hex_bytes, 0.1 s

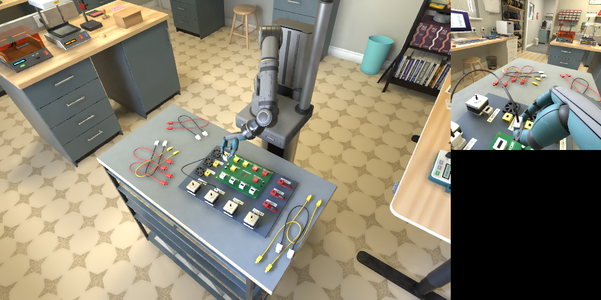R -36 795 707, -33 78 -54, -82 5 57, 5, tips 10 28 104, 13 54 105, 5 37 54. Base. Camera 1758, -4 73 68, 100 5 0

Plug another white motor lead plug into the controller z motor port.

79680D7C583C71B7BDFFF80B80D80080D7F38008007FF7F0800800800
